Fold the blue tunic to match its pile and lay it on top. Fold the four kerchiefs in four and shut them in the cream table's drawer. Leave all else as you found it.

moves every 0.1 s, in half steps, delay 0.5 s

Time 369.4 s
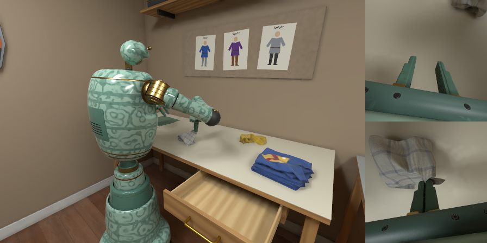C517 R521611552494599509565497576001e537565476 L465596608556582487446524419037e375588595

R492440511515506508500e505490495 L510488499496512471500
R490440513517506508500 L510486499496510471500
R490442515517506510500 L510486499498510471500
R490438517517508510500 L510484499498510469500
R490438515517506508500 L510486499498512471500
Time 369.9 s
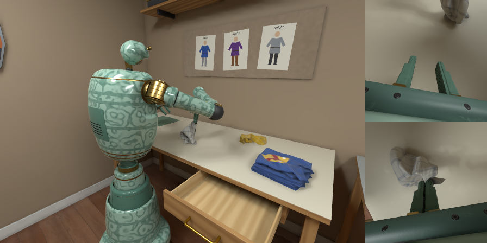C517 R520594554489598517567494574001e540557475 L467593608566567466436527428037e376590593

R490438515517506508500 L508486499498512471500
R492440515515506510500 L508486501496510471500
R490440515515506510500 L508486501496510471500
R490438515517506508500 L508484499498512469500
R490436515517506508500 L508484499498512469503
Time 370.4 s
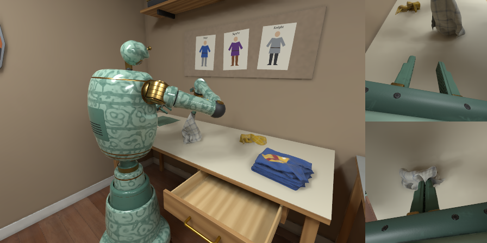C517 R518576558482592535572489568001e542553474 L470589608578543455438544435040e380595586

R490432515517508510500 L508484499496510471500
R488430516515508510500e500486512 L510484497498508471500
R486424516513506510500e499482522 L515482496498506469500
R486420516513506510500e501472522 L515482496498502469500
R485416518512506512500 L515482494498502469500
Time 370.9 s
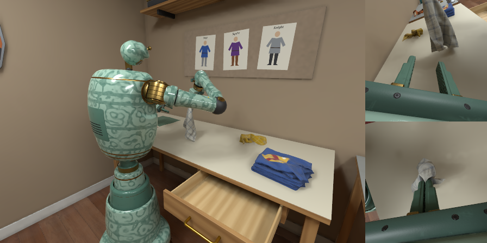C517 R515559562477584549577485562001e543548474 L472585608581519445446559440040e386596584

R485414518510506512500 L517480494499502467500
R483416518510508512500 L517480494498500469500
R483414518512508512500 L517480492498500469500
R483414518512506512500 L515480492499502467500
R484418516510506512500 L515482494498502469500
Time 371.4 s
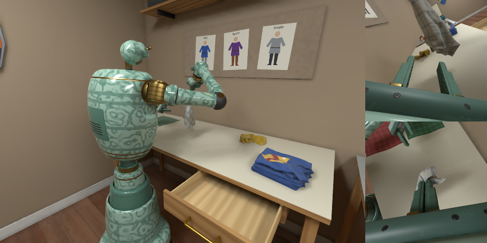C517 R512541566473575560582485555001e544543478 L476581608580497440459570442043e392596582

R486432514509506509500 L513484496499500476500
R490450511507504505500 L509490495500500484500
R495472503 L505492497499500492500
R498492500502502502500
L498500500500500500500
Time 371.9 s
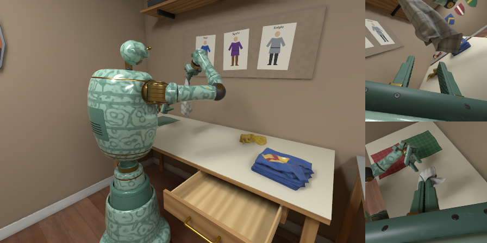C517 R508517571469565569587489549001e543532485 L480575606574472439481579441043e401595579

L498500500
hold
hold
hold
hold
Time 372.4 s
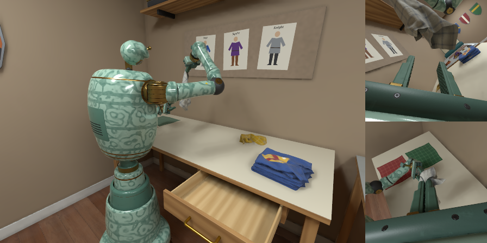C517 R506506574468560573589492545001e542526488 L483573605570462439491580441043e405594578

hold
hold
hold
hold
hold
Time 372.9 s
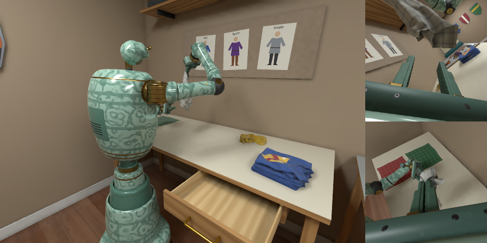C517 R506506573468560573589492545001e542526488 L482573606570462439491580441043e405594578

hold
hold
hold
hold
hold
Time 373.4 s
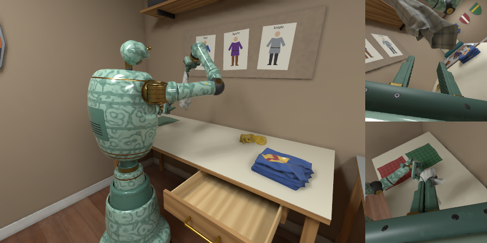C517 R506506573468560573589492545001e542526488 L482573606570462439491580441043e405594578

hold
hold
hold
R500498500503494494500e497506510 L498498500500502502500
R500498500506488489500 L498496500497502506500
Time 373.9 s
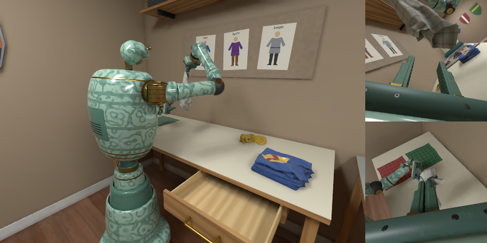C517 R506506573468560573589492545001e542526488 L482573606570462439491580441043e405594578

R500502500506482483500 L496494499494504511500
R500502498509478477500 L494494497492504515500
R498500498512476475500 L496494497492504515500
R498500498510476475500 L496492497494506513500
R500502498510476475500 L494492499494506513500
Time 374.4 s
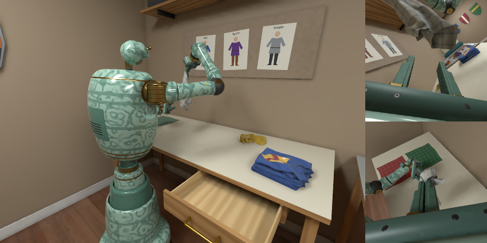C517 R506506574467560573587489548001e542527489 L482573606570463438490580441043e405594579

R500502498510476475500 L494492499492504515500e494502503
R500502498510476475500 L494494497492504515500e494504501
R500500498512476475500 L496492497494506515500
R500500498512476475500 L496492499494506515500
R500502498510476475500 L494494499492504515500
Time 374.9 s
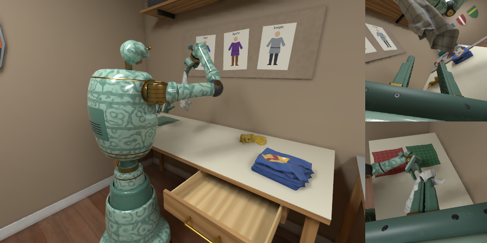C517 R506507573465561571572469562001e541529491 L481571605571468438478574437043e402594579

R500502498510476475500 L494494497492504515500
R500500498510474475500 L494492497492506515500
R500502498510474475500 L494492499494506513500
R500502500511476477500 L496492499494504513500
R500502498511476477500 L496490497492502515500
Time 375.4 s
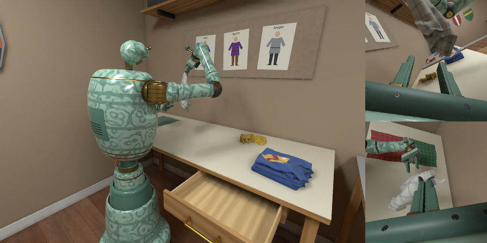C517 R507508573464563569544446572001e540531494 L480570605573475436464564433043e399594581

R500502498511474477500 L496490497492502515500
R500502498511474477500e492510515 L494492499492502515500
R500502498511474477500 L496492499492502515500
R498502498511474477500 L496492497492502515500
R500502498511474477500 L496490497492502515497
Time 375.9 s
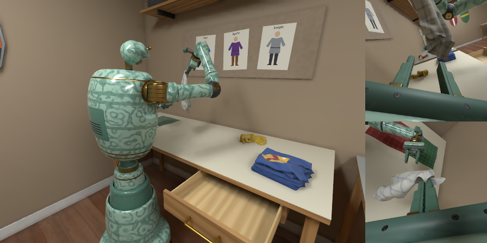C517 R507508573463565567515433573001e539531496 L479568605573480435453555431043e396594584

R500502498511474477500 L494490497494502515500
R500502498511474477500 L494490499494502515500
R500502498511474477500 L496490499492502515500
R500502498511474479500 L496490497492502515500
R500502498511474479500 L496492497492502515500
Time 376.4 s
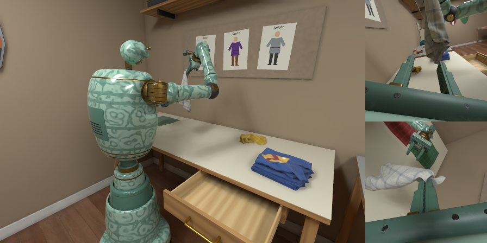C517 R507509573460566564479426564001e537534499 L478566604575486435444540427043e392593587

R500502498509474477500 L496492499492502515500
R500502498509480481500 L494492499494502511500
R498500498506486487500 L496494497497502508500
R500500498503492494500 L498496498
hold
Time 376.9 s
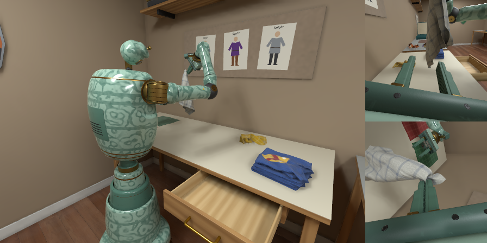C517 R508510572459568561452427549001e536534501 L477563604575492435439527426040e389591589

hold
hold
hold
hold
hold
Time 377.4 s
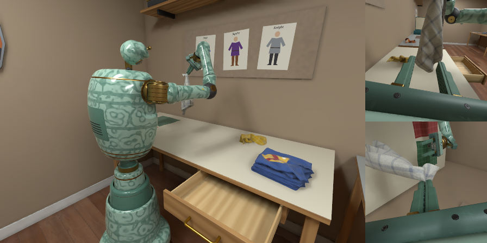C517 R508511572459570559435433534001e535534503 L476562604575496434435518426040e387589592

hold
hold
hold
hold
hold
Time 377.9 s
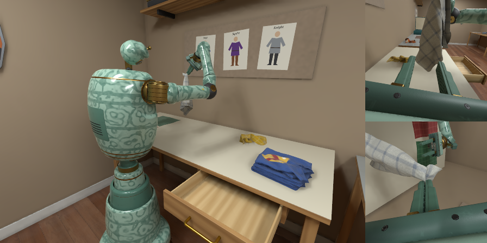C517 R508511572459570559435432534001e535534503 L476562604575496434435518426040e387589592

hold
hold
hold
hold
hold
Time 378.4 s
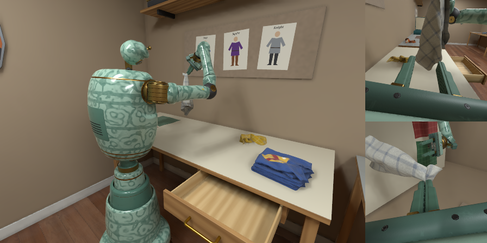C517 R508511572459570559435432534001e535534503 L476562604575496434435518426040e387589592

hold
hold
hold
hold
hold
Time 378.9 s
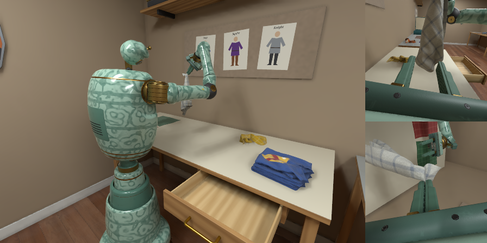C517 R508511572459570559435432534001e535534503 L476562604575496434435518426040e387589592

hold
hold
hold
hold
hold
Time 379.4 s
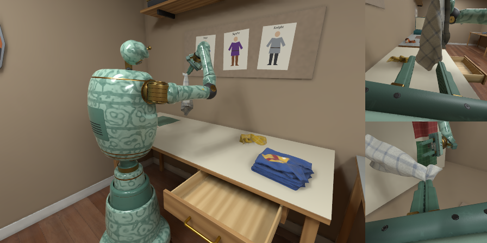C517 R508511572459570559435432534001e535534503 L476562604575496434435518426040e387589592

hold
hold
hold
hold
hold
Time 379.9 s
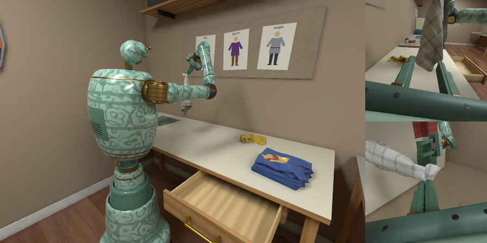C517 R508511572459570559435432534001e535534503 L476562604575496434435518426040e387589592

hold
hold
hold
R498498498500502502500 L500500498500500502500
R498498498497506504500 L501500496501500504500
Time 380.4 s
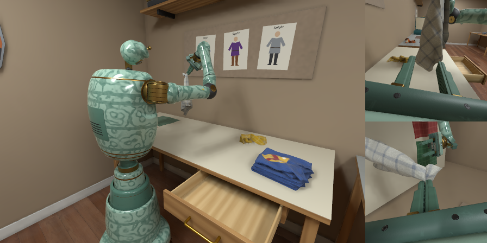C517 R508511572459570559435432534001e535534503 L476562604575496434435518426040e387589592

R500500500493512507500e500500502 L501500494503500506500
R500500500492514511500 L499500492503500506500
R498498500492514513500 L499502492503500506500
R498498498492514513500 L501502490503500508500
R498498498490516513500 L501500490503500508500
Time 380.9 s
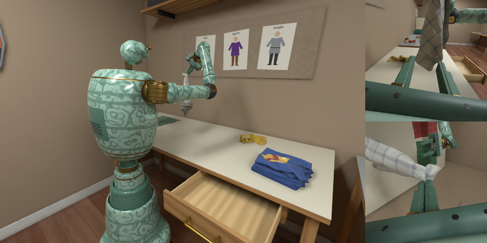C517 R508511572459570559436432536001e535534503 L476562604575497434435517426040e387589592

R500500498490516511500 L501500492503500506500
R500500498492514511500 L499502492503500506500
R498500500492514513500 L499502492505500509497
R498498500492514513500 L501502492505500509500
R500498498492516513500 L501500492503500506500
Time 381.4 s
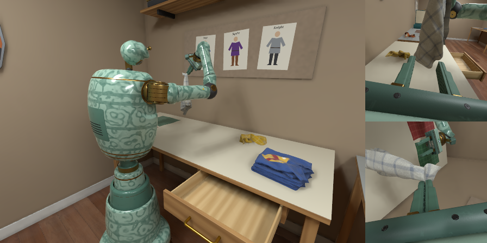C517 R508511572459570559449429549001e536533502 L477563602575504434434515426040e386589593

R500498498490516513500 L499500490503500506500
R498500498490514511500 L499502490503500508500
R498498498492514511500 L501502492503500508500
R498498500492516513500 L501502492503500508500
R500500500492516513500 L501502492505500507500
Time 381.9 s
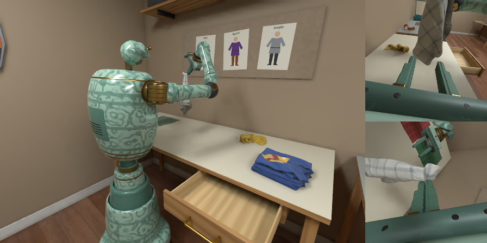C517 R508511572459570559466428561001e537532500 L477563600575512435433512426037e385588595

R498500498492514513500 L499500492505500507500
R498498498493510509500 L499500494503500506500
R500498498495508507500 L499500496501500504500
hold
L500500498
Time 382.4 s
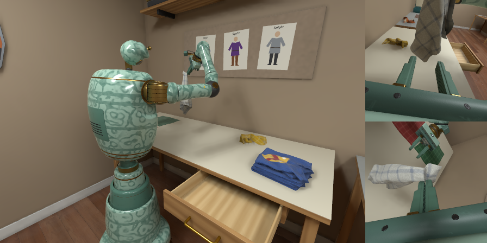C517 R508511572460570559482430570001e538531498 L477564598574519435433510427037e384587596

hold
hold
L500496488498498500500e504510488
L502492474498496500497
L504488460496494497500
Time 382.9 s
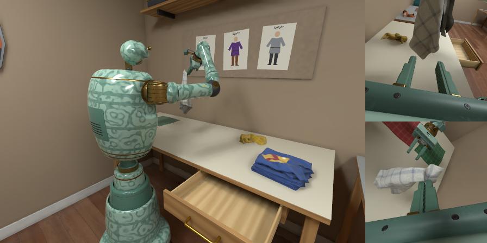C517 R508511572459570559494433574001e538530497 L477564597573524436433508427037e384585597

L503486450495492495500
R498500500 L504484446495492495500
L504484446495494495500
L504486446493494495500
L504486444493492495497
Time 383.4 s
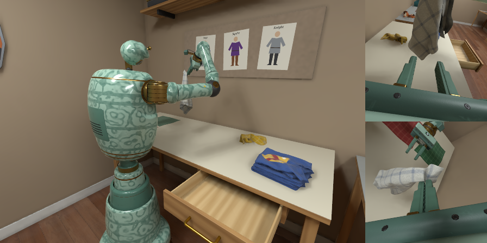C517 R508511572459570559494433574001e538530497 L478564594574523437434508426034e384587595

L504486444495492495500
L503486448495494495500e507522463
L502488458494496497500e509518467
L500490470496496497500
L500494484
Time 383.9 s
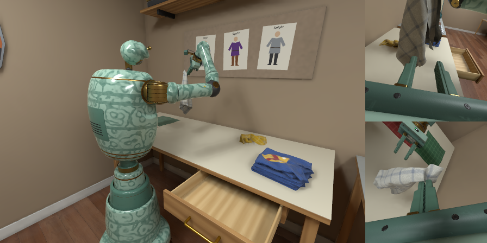C517 R508511572459570559494433574001e538530497 L479560578580516442440506420034e383595585

hold
hold
hold
L507500495500500500497
L516500488500500500495
